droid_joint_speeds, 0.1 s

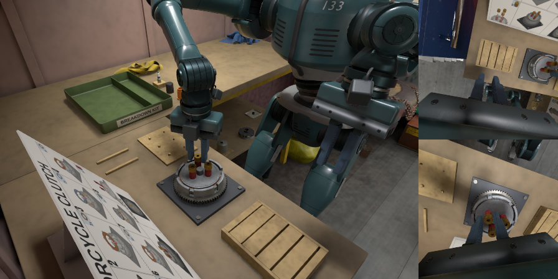R joints 105 12 -119 90 -75 66 40, 463 -28 93, 1 -1 -100, -50 87 -1, 24. L joints 104 67 -91 126 -91 89 -120, 405 257 219, 26 0 -97, 1 -100 0, 18. Torso joints 395. Base. Camera 784 379 515, -54 -61 -58, -74 67 -1

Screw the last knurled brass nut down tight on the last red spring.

[-0.14, 0.04, 0.18, -0.04, -0.14, 0.17, -2.13, 0.78, 0.00, 0.01, 0.00, 0.00, 0.00, 0.00, 0.00, 0.84, 0.000, 0.000, 0.000, 0.00]
